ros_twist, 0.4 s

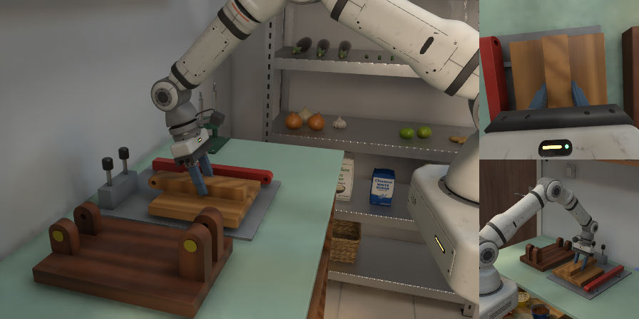R 596 -163 60, -34 6 -94, 19 98 0, 44. Base. Camera 434 748 489, 9 -93 -37, -100 -10 1

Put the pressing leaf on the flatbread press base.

twist: {linear: {x: 0.000, y: 0.000, z: 0.065}, angular: {x: 0.00, y: 0.00, z: 0.00}}
gripper: {position: 0.032}
cmd_vel: {linear: {x: 0.000, y: 0.000}, angular: {z: 0.000}}
